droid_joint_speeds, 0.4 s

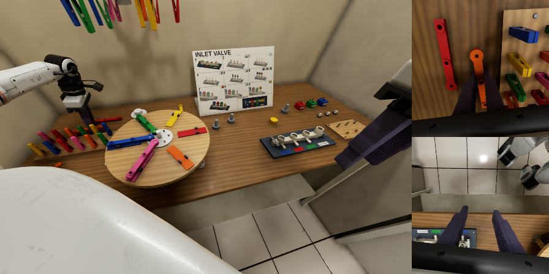R joints 132 35 -107 101 124 -92 27, 407 -144 232, 0 0 -100, -57 82 0, 50. L joints 108 89 -111 66 -97 91 -64, 313 715 26, -12 12 -99, -67 -74 0, 15. Torso joints 323. Base. Head 28 46. Camera 141 38 443, 61 33 -72, 47 -88 0

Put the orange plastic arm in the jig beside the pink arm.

[0.00, 0.00, 0.00, -0.01, 0.00, 0.00, 0.00, 0.61, 0.38, 0.35, 0.60, 0.54, -0.07, 0.45, -0.02, 1.00, 0.000, 0.000, 0.000, 0.000, 0.00, 0.00]
